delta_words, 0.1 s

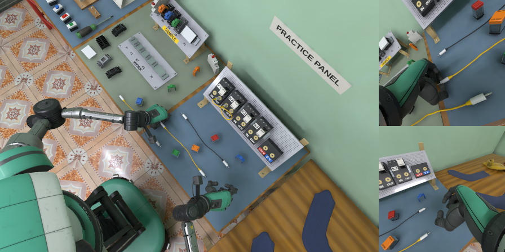R 114 1006 102, 12 82 56, 98 -1 -19, 11, tips 18 28 106, 18 66 108, 7 44 74, -10 40 66, -22 39 60. L -122 1130 376, 1 100 0, -78 1 -63, 4, tips 17 -30 106, 19 -55 107, 7 -44 74, -10 -40 66, -21 -39 59. Base. Camera 1125, 0 95 30, 100 0 0

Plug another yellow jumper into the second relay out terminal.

R right 0 open 1t500500500m500500500r500500499l500500500 L left 2 down 5 near 2 tipleft 1 close 4t501496499i501503499m500500497r500500497l500500498 B500500500
